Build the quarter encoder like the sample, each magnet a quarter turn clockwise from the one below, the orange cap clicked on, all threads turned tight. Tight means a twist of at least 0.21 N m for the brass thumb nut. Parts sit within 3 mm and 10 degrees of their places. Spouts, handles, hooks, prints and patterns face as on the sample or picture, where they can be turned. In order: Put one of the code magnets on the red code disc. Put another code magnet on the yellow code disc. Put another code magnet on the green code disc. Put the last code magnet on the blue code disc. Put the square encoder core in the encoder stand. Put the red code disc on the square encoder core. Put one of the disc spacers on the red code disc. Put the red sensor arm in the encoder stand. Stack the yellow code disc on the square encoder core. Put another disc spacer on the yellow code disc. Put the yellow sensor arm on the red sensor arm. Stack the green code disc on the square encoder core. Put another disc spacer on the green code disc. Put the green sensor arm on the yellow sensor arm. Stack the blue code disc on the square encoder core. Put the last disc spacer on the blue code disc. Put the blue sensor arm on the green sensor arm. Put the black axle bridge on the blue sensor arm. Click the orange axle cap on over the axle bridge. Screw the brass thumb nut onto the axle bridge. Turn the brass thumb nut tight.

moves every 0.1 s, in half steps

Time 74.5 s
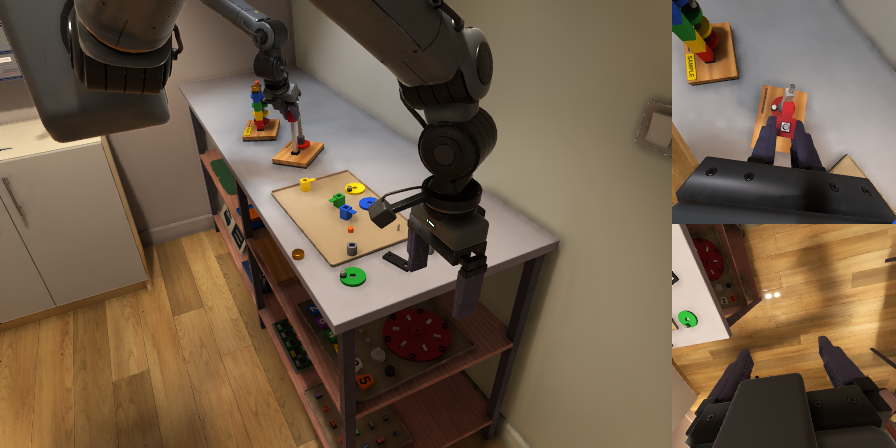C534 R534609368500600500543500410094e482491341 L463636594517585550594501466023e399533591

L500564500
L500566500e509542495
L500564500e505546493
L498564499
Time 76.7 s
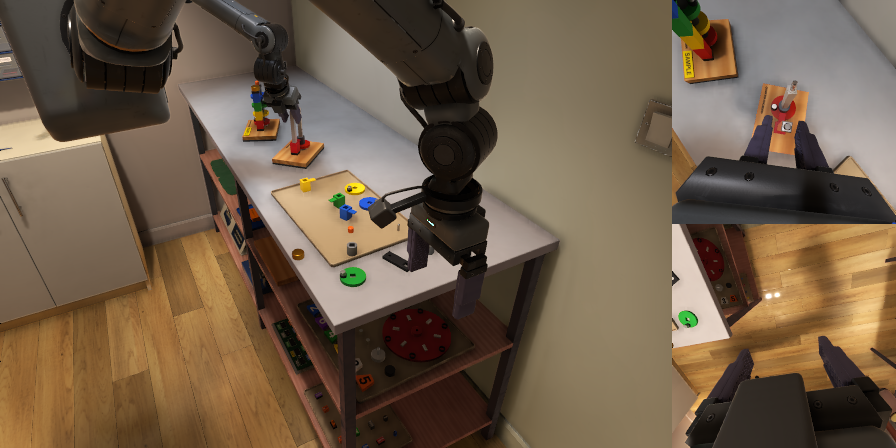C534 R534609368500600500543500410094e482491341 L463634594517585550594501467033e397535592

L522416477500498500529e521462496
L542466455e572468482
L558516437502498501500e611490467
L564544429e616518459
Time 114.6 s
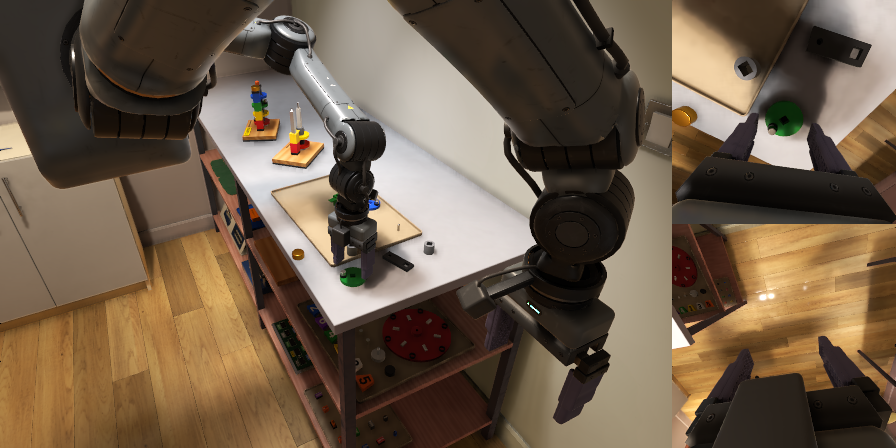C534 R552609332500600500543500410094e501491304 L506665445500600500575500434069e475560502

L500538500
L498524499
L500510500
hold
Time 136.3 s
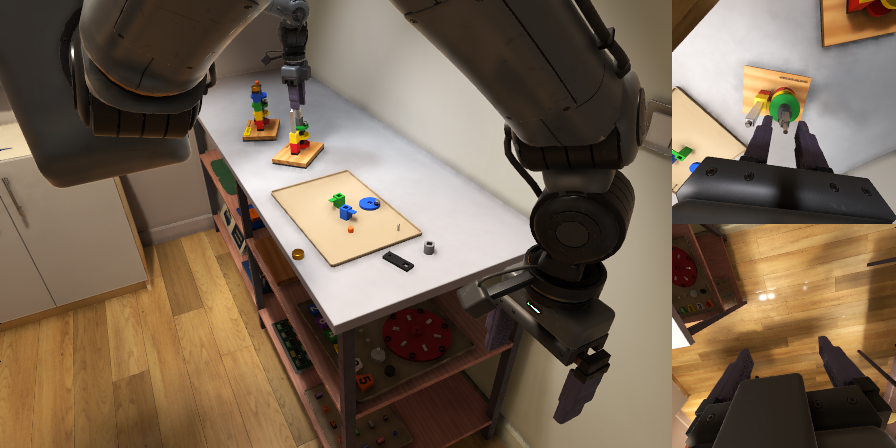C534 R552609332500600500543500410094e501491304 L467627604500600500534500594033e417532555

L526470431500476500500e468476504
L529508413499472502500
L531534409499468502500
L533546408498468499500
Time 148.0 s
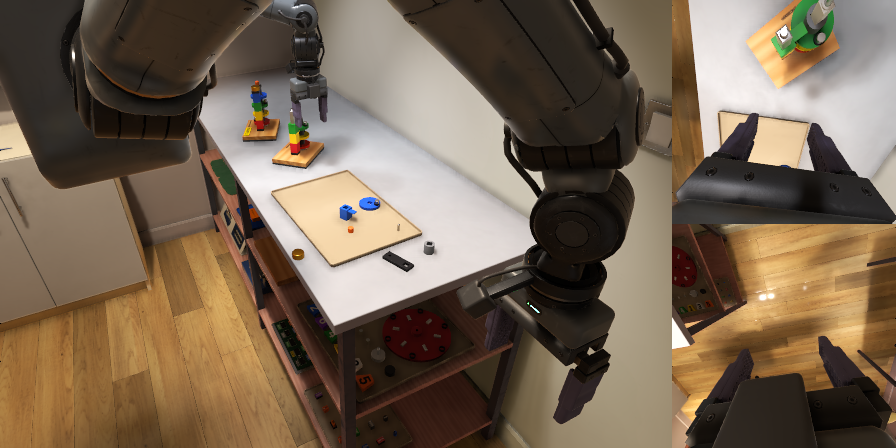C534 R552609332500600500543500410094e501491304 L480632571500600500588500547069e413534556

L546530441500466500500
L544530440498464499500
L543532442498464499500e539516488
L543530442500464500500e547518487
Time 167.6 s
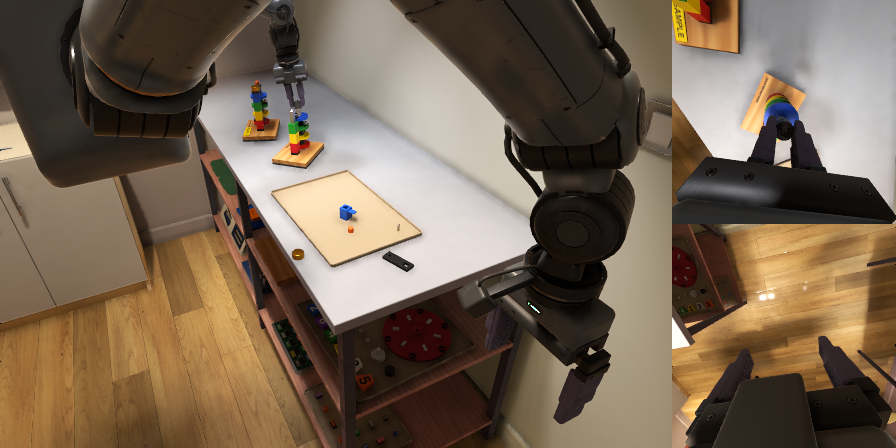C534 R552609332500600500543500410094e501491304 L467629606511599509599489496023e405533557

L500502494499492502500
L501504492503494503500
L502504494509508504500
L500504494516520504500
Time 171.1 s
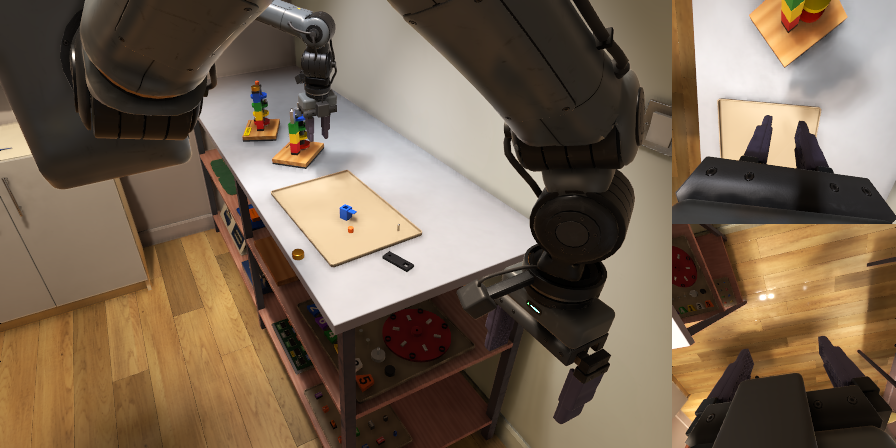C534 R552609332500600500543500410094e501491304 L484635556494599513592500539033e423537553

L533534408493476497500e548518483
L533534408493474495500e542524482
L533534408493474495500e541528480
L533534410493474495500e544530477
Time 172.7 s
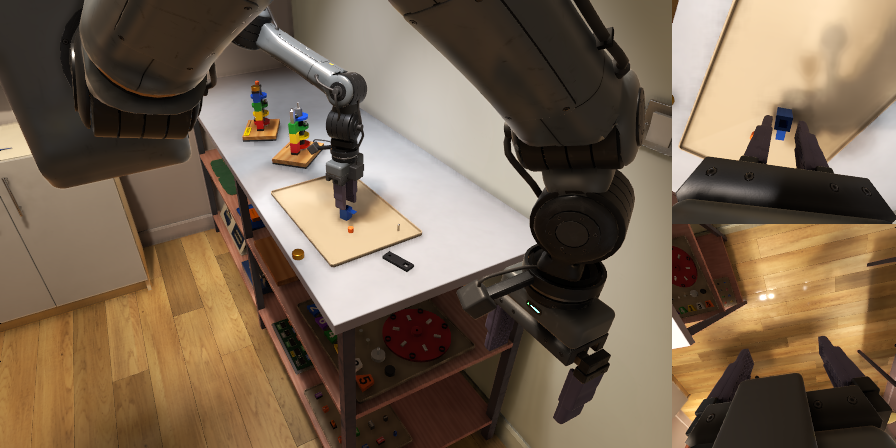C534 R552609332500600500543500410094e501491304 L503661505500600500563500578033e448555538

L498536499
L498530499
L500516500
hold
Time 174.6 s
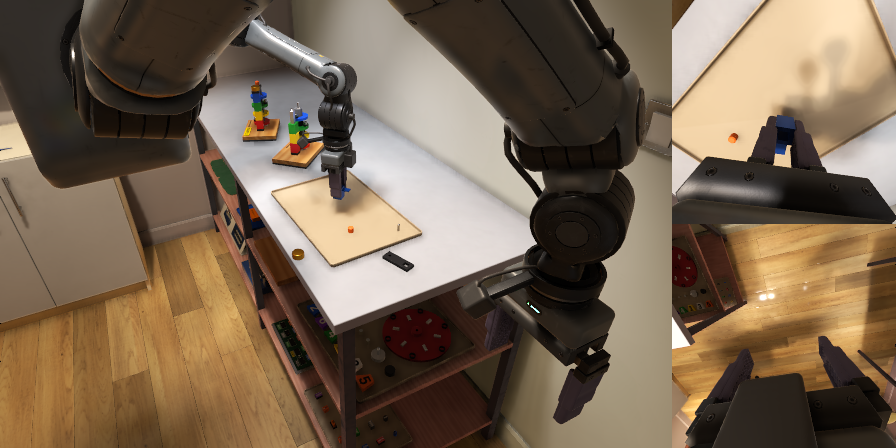C534 R552609332500600500543500410094e501491304 L497656516500600500535500594023e440554544

L472470564500464500500e456474529
L472470564499464502500
L474470565499462502500
L472472564500462500500
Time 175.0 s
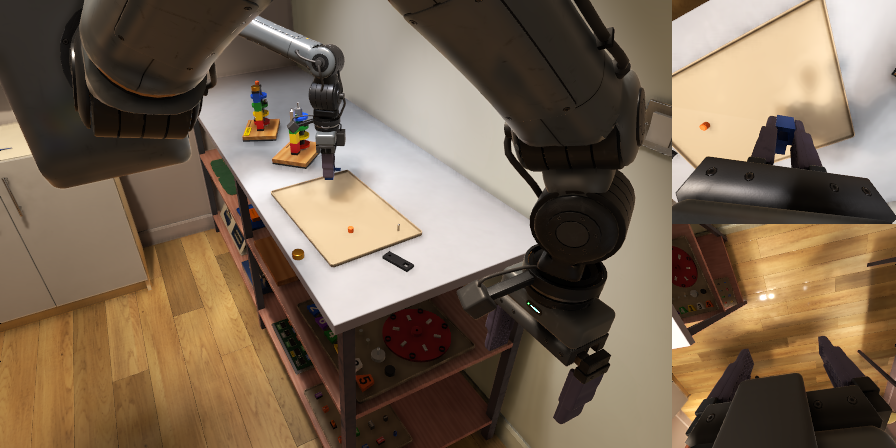C534 R552609332500600500543500410094e501491304 L491650531500600500507500600023e429550550

L470470563500464500500
L470470563500464500500
L474470565500464500500
L472470564500464500500
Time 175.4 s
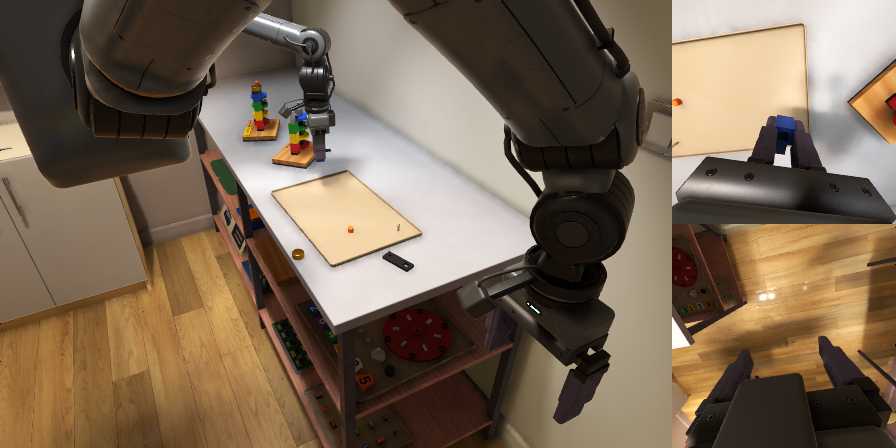C534 R552609332500600500543500410094e501491304 L484643545500600500479500598023e419546554

L472470564500464500500
L471470566500462500500
L473470567502462501500
L472470564502464501500e472480506
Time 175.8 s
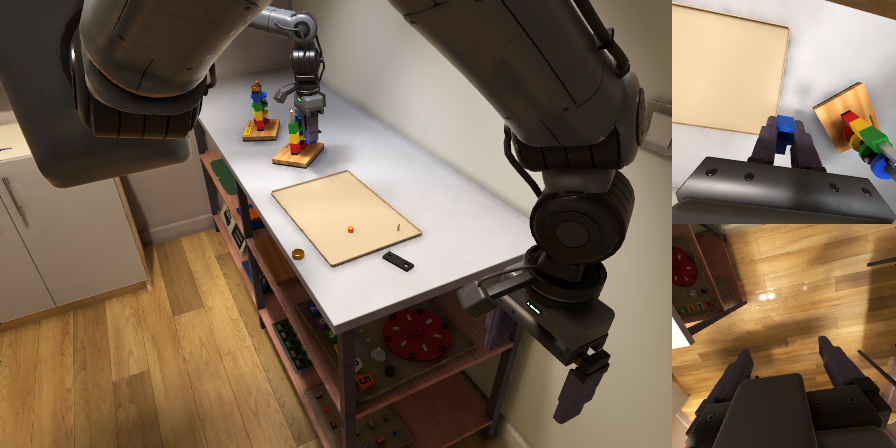C534 R552609332500600500543500410094e501491304 L478636560500600500452500587023e410543555

L472470562500464500500
L472470564500464500500
L472470564500464500500
L472470564500464500500
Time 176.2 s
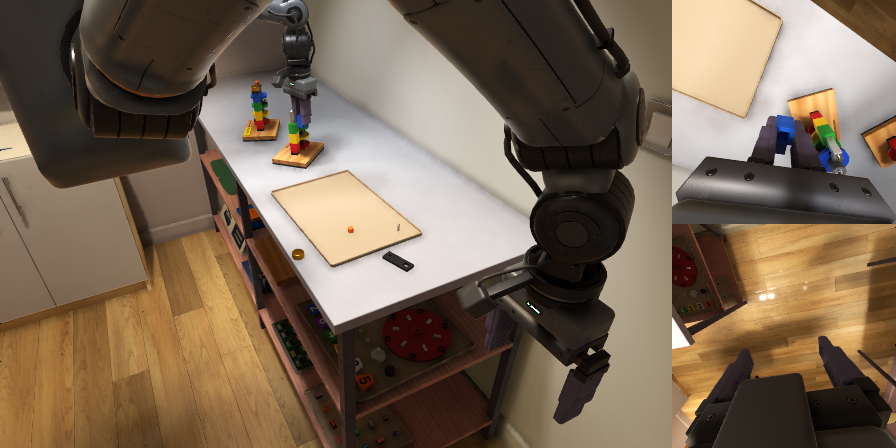C534 R552609332500600500543500410094e501491304 L472629574500600500429500571023e405540556

L472470564500462500500
L472470564499462502500e492476499
L474470563500464500500e500468504
L475472561502466501500e501472503
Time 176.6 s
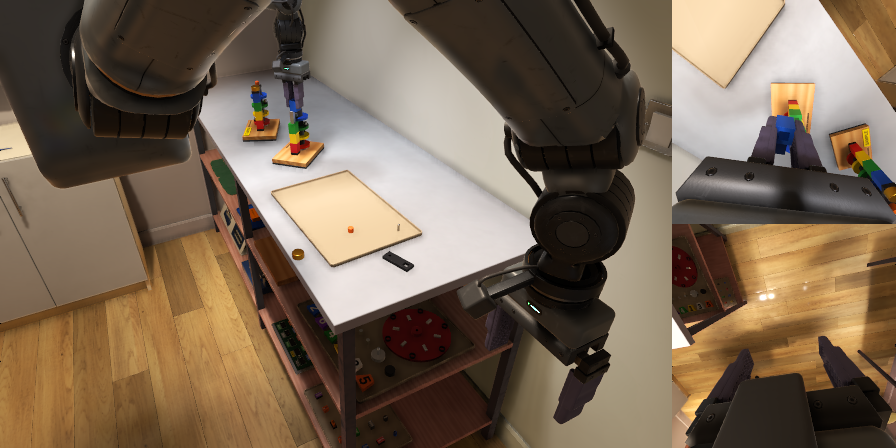C534 R552609332500600500543500410094e501491304 L465623588500600500412500547023e403535557

L477488547502470501500e502482501
L486502529500476500500e504492502
L495508513500486500500
L498504504
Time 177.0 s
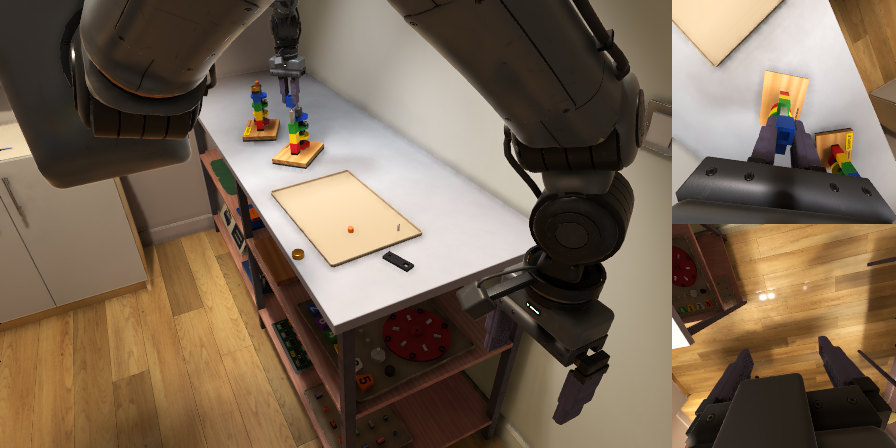C534 R552609332500600500543500410094e501491304 L463623594500600500406500534023e403533557

hold
hold
L501512498
L501522498
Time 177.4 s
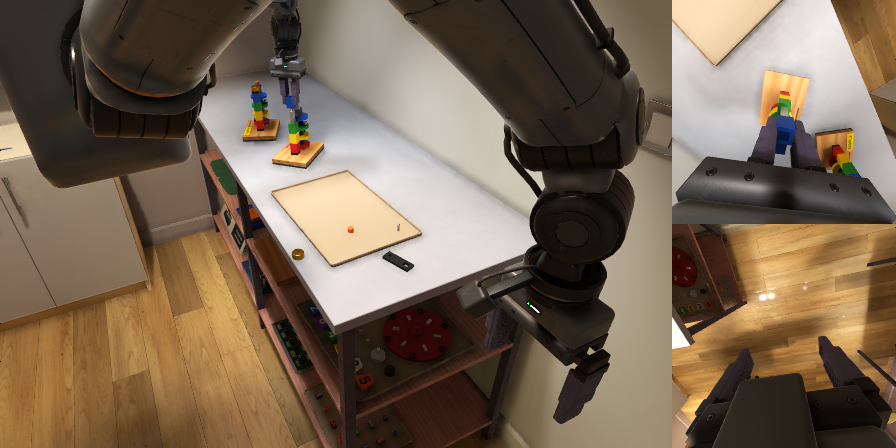C534 R552609332500600500543500410094e501491304 L463624594500600500406500534023e404534557

L499520497
L498512499
L500510500
L500510500
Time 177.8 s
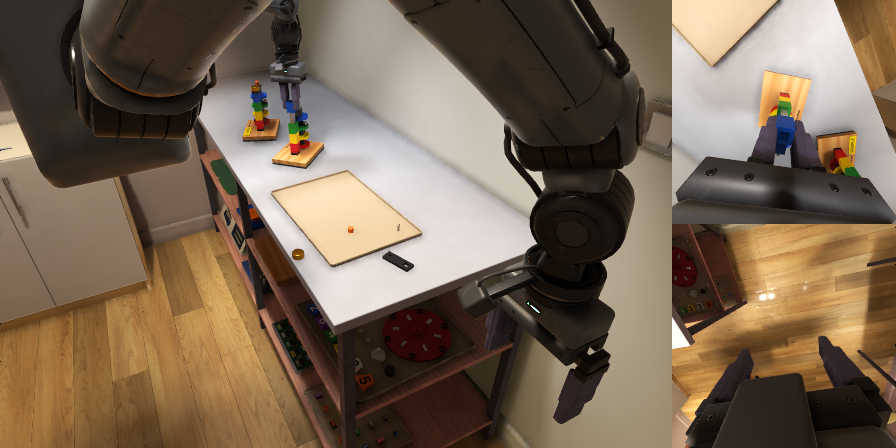C534 R552609332500600500543500410094e501491304 L463627593500600500406500534023e404535557

hold
hold
hold
L500512500
L500526500
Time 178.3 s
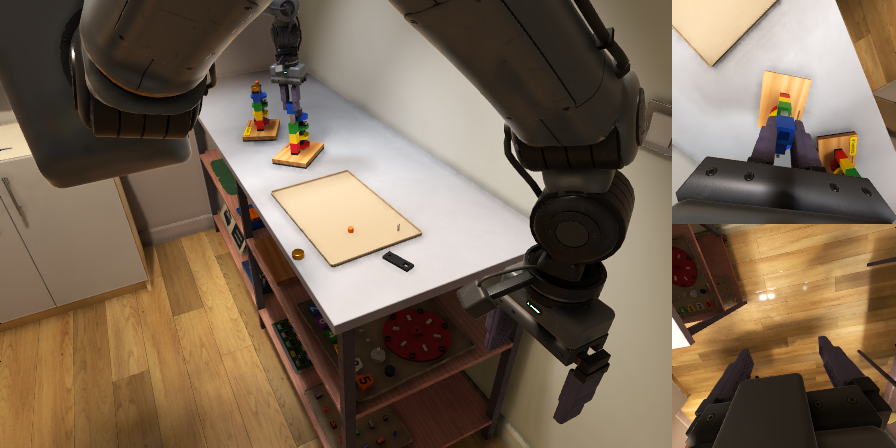C534 R552609332500600500543500410094e501491304 L463629593500600500406500534023e404536557

L500532500
L500532500
L500524500
L500516500500500500510
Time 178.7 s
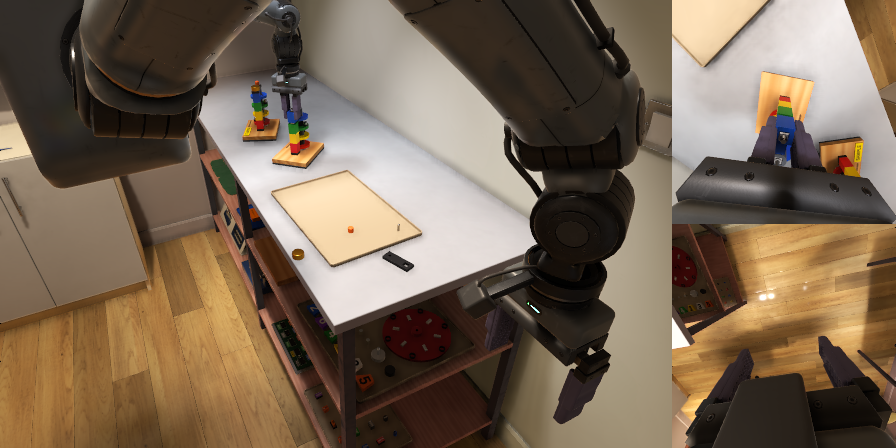C534 R552609332500600500543500410094e501491304 L463635593500600500406500534023e406538556

L500508500
hold
hold
hold
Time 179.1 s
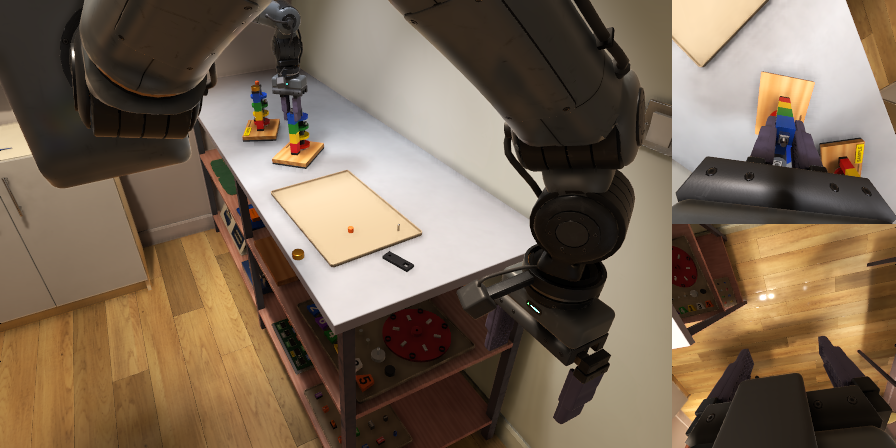C534 R552609332500600500543500410094e501491304 L463636593500600500406500534031e406539556

hold
hold
hold
L500480500500506500500
L501458498500514500500
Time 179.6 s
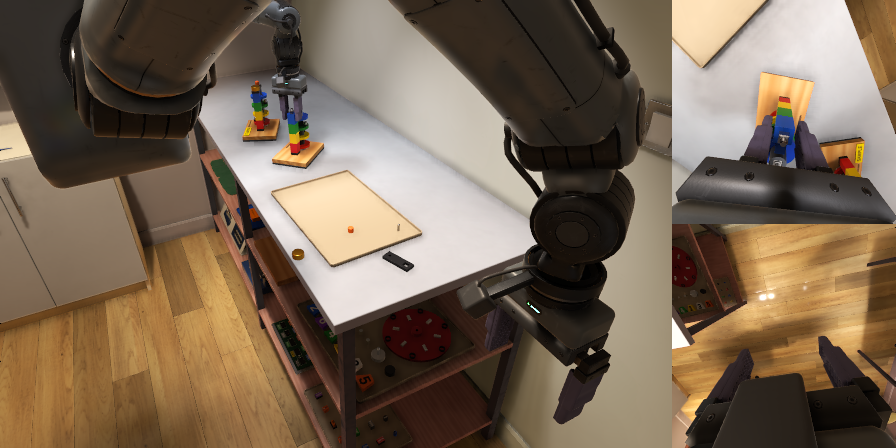C534 R552609332500600500543500410094e501491304 L463636593500600500406500534033e406538556

L503440493500524500500
Re500500500 L508434481500532500503e488466502
L521454459500534500500e493470501
L532482437500534500500
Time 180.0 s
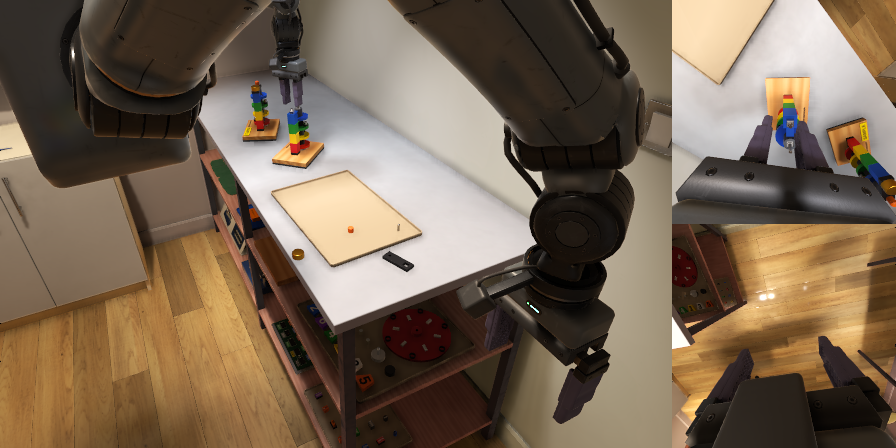C534 R552609332500600500543500410094e501491304 L465622589500600500417500555033e403532557

L539508421499536502500
L544522414499536502500
L548528409500534500500
L546528409500534500500
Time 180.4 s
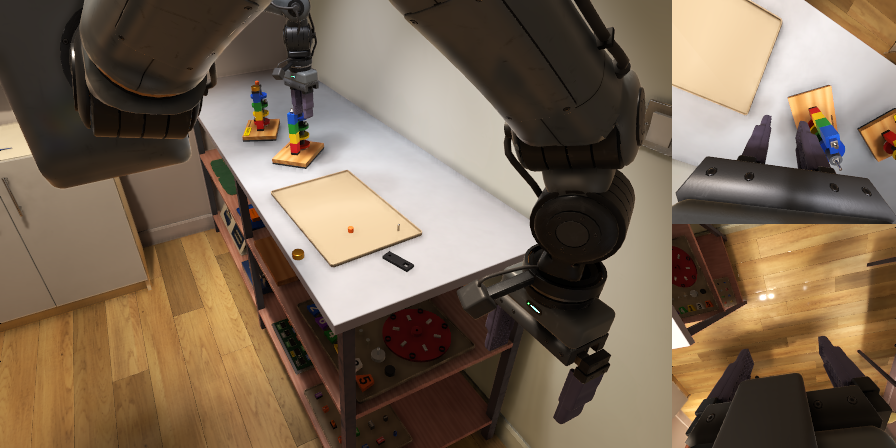C534 R552609332500600500543500410094e501491304 L475626570500600501435499576036e407533556

L546530409500534500500e545504497
L545528410498534499500
L546526409498536499500
L546528409500534500500
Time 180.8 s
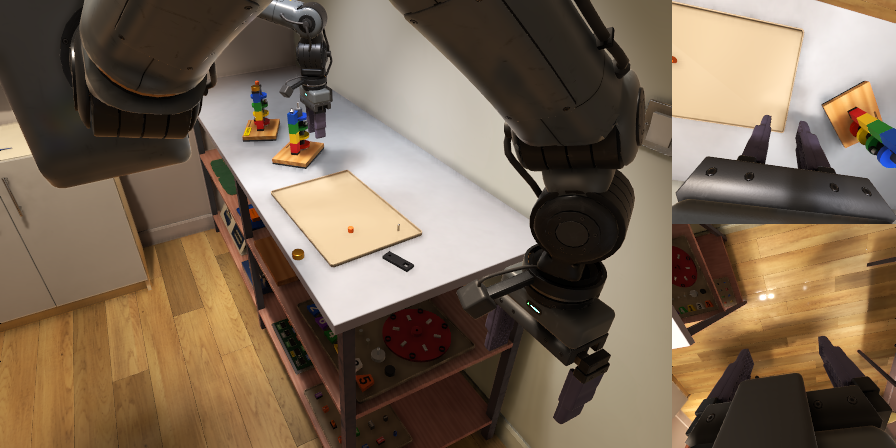C534 R552609332500600500543500410094e501491304 L485632550500600500457500590036e418535555

L548528409500534500500
L545528410498534499500e565508479
L547526411498534499500
L547526411500536500500
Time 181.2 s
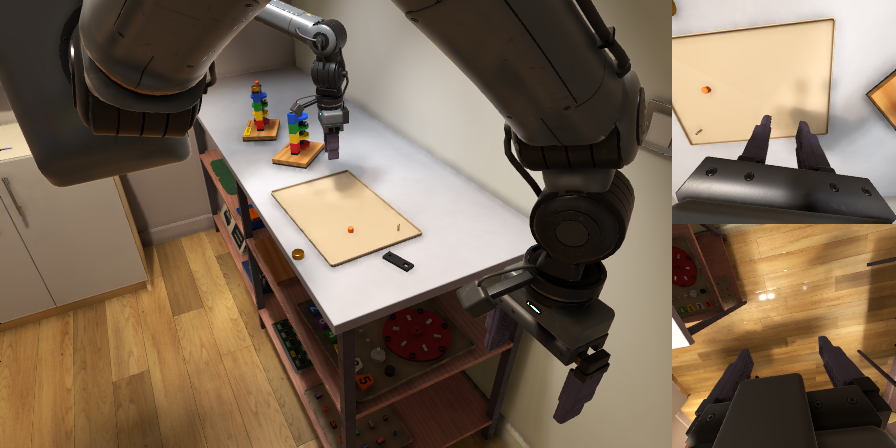C534 R552609332500600500543500410094e501491304 L495638530500600500483500598036e433537550

L546528409500536500500
L546528409500534500500
L545528410500534500500e568514454
L545528410501534498500e571512447
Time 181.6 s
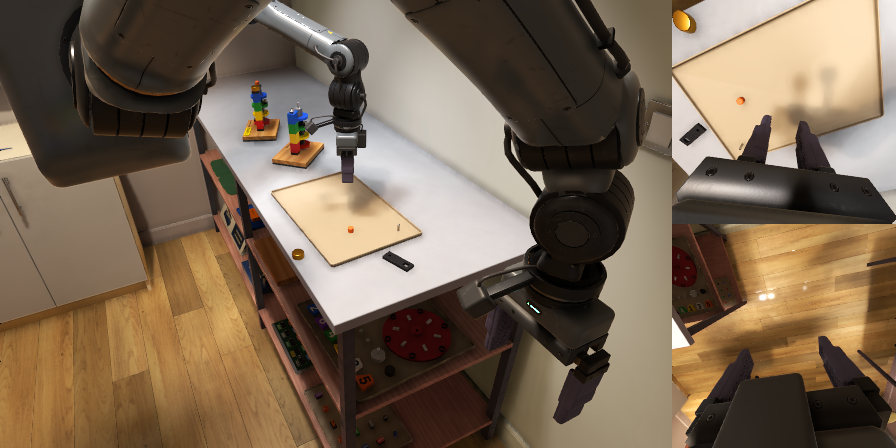C534 R552609332500600500543500410094e501491304 L506645509500600500510500600036e449542540

L545526410500534500500e570514440
L548526409498534499500e568518435
L545528410498534499500
L543528410500534500500
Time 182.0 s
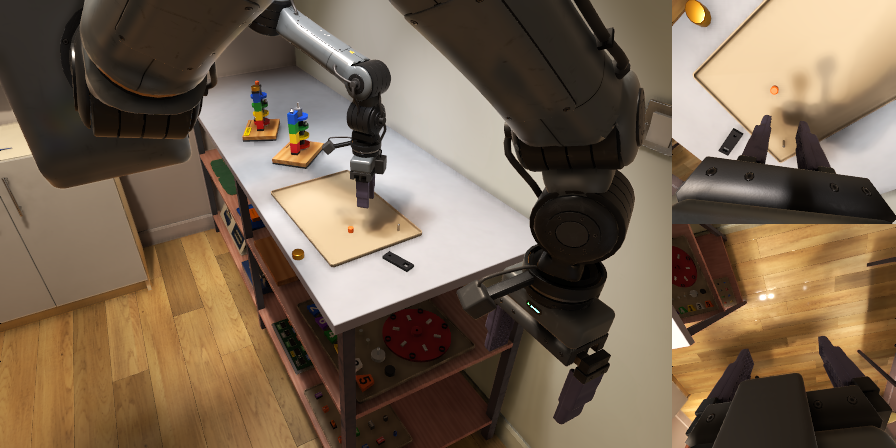C534 R552609332500600500543500410094e501491304 L516651489500600500536500593036e464546526

L546526409500536500500
L546526409501536498500
L546526413501534498500e546514409
L543526416500532500500e539514406
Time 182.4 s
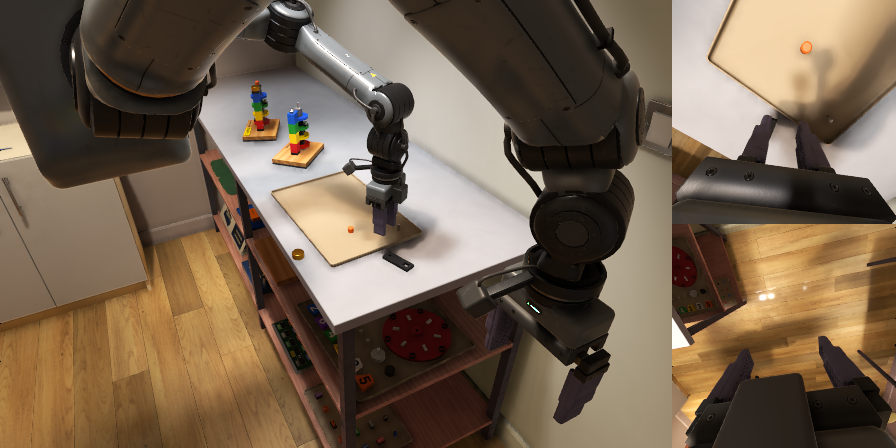C534 R552609332500600500543500410094e501491304 L526657469500600500560500580036e475550507

L534520434500526500500e525514424
L523514455500516500500e514510445
L511508479500508500500
hold
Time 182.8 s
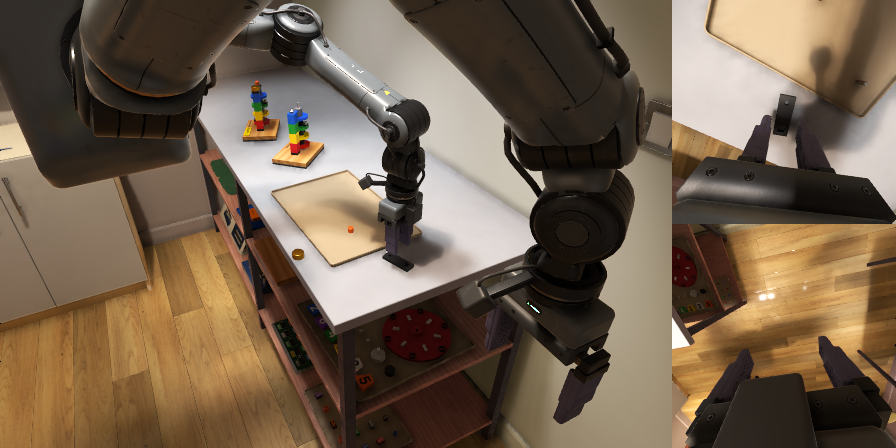C534 R552609332500600500543500410094e501491304 L532660458500600500570500571036e480552493

hold
hold
L502510501
L500524500501500498500
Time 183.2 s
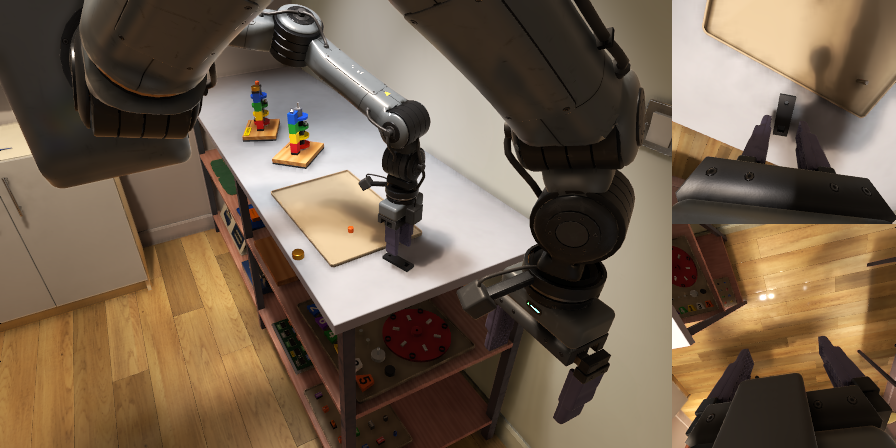C534 R552609332500600500543500410094e501491304 L532661458500600500571500571036e480553493

L498536499
L500542500
L500536500
L500524500
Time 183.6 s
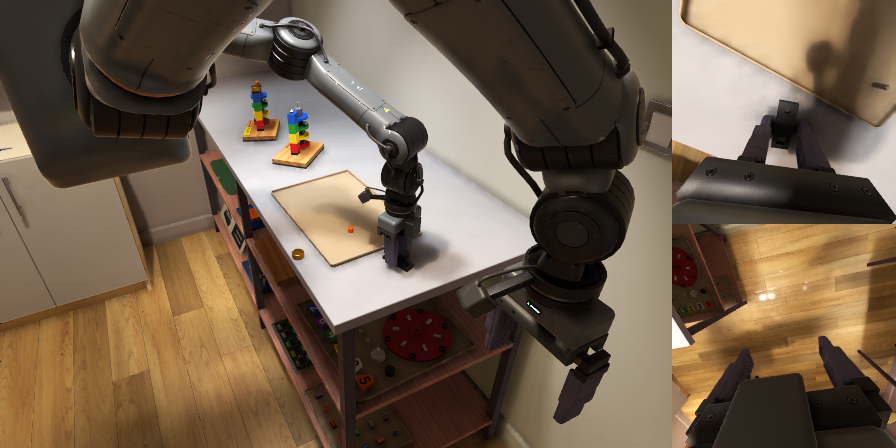C534 R552609332500600500543500410094e501491304 L532669458500600500571500571036e479559489

hold
hold
L500500500500500500464
hold
hold
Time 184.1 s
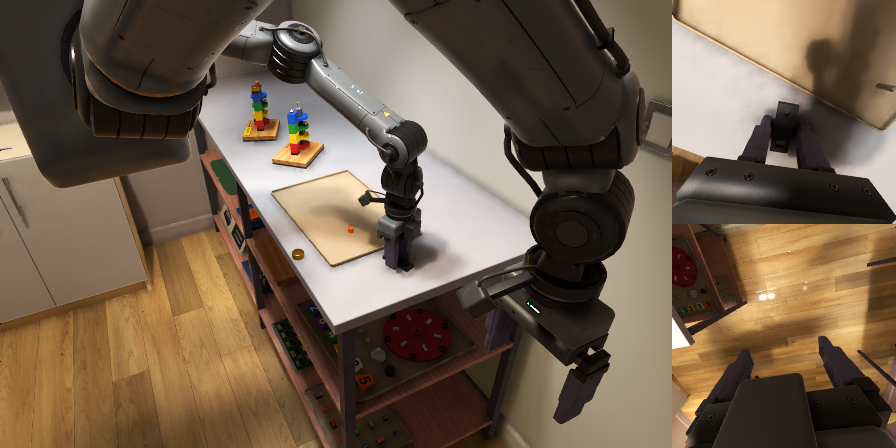C534 R552609332500600500543500410094e501491304 L532671458500600500571500571036e479559489

hold
hold
hold
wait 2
L497482507500502500500
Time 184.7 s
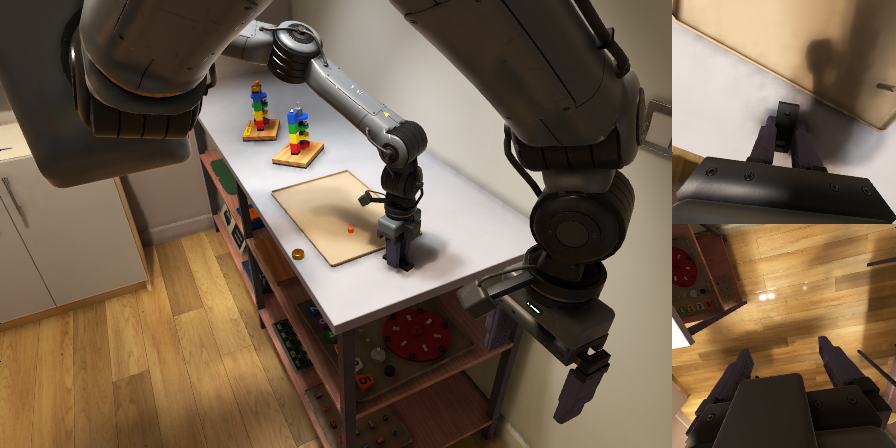C534 R552609332500600500543500410094e501491304 L532671458500600500571500571025e479559489

L491462518500504500500
L480458550500512500500
L464464578500518500500e480452591
L455466594500520500500e471450598
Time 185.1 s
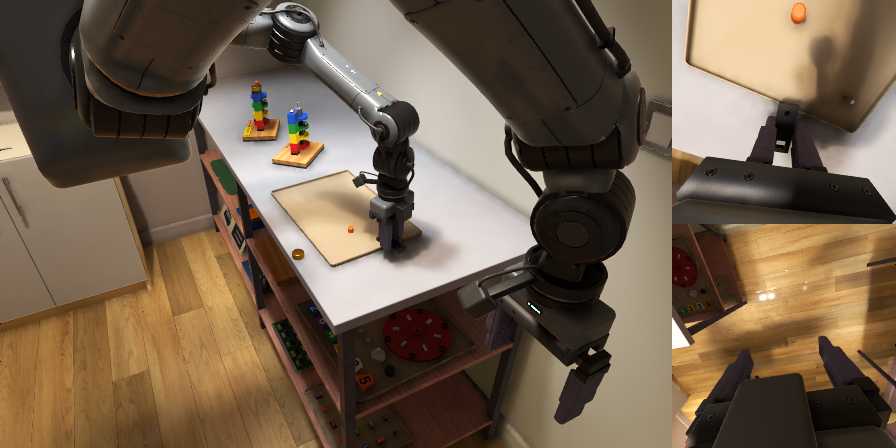C534 R552609332500600500543500410094e501491304 L527663468501600501576499564025e476551503

L454468596499522502500e462456593
L455470594499522502500e457460584
L455470594500522500500e453456578
L455470594500522500500
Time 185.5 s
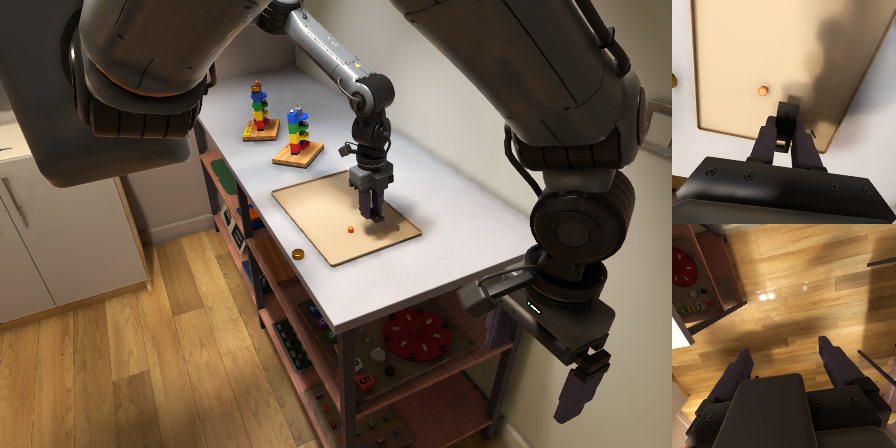C534 R552609332500600500543500410094e501491304 L517655490501600500586499551025e467541523

L457470595500520500500
L458470593500520500500
L455470594499522502500
L455470594499522502500e434476555
